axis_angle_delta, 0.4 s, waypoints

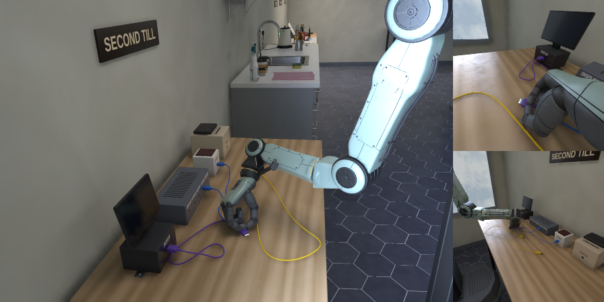R 479 -46 6, -31 34 -89, 74 68 1, 0, tips 22 44 129, 26 61 127, 8 52 89, -13 49 79. Base. Camera 228 865 668, 29 -88 -38, -96 -29 -5

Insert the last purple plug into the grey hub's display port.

position: 0.5 0.5 0.9; rotation: 0.01 0.17 -0.99 3.9; gripper: 0.3; thumb: 0.0 -0.7 0.0; index: -0.2 1.5 0.3; middle: 0.0 0.0 0.1; ring: 0.0 0.0 0.0
base: 0.0 0.0 0.0
